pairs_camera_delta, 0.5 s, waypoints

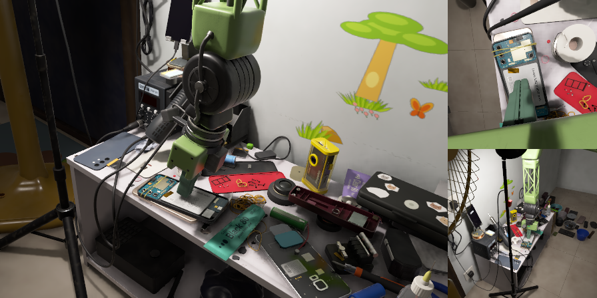R -74 84 684, -30 77 56, 44 -41 80, 0. Camera 436, 8 -86 -50

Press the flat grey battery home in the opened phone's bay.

position x=-2 y=+17 z=+10 rotation rx=+0.1 ry=+0.1 rz=+0.0
